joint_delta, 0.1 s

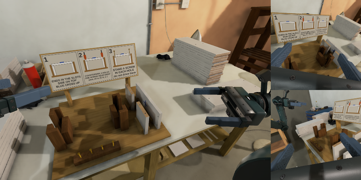R joints -39 45 54 124 -39 71 -67, 304 -319 259, 46 89 -7, 89 -46 2, 110. L joints 41 35 -14 142 -128 81 25, 434 111 343, 75 -59 -30, -62 -79 2, 110. Torso joints 388. Base. Head -22 36. Camera 111 -32 512, 76 -30 -58, -37 -93 0

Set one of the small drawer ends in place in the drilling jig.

R504502483495506497502460 L498503504498504497496500 B500500500 E500500
